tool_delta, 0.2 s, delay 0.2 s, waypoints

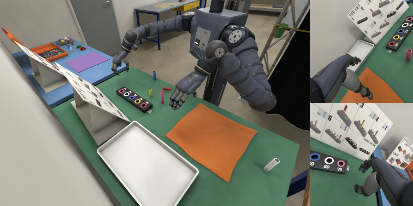R -242 467 808, 0 100 0, -90 0 -43, 46, tips 15 17 124, 24 77 125, 6 78 125, -10 40 66, -21 39 59. L 99 414 453, 0 100 0, 91 0 42, 96, tips 15 12 123, 21 -106 124, 4 -106 125, -13 -107 122, -28 -104 102. Base. Camera 1401, -4 68 73, 100 6 0

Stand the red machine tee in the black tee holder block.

R501500499500500500501t500500500i500500500m500499500r500501500l500500501 L499500500500500500500 B581507605
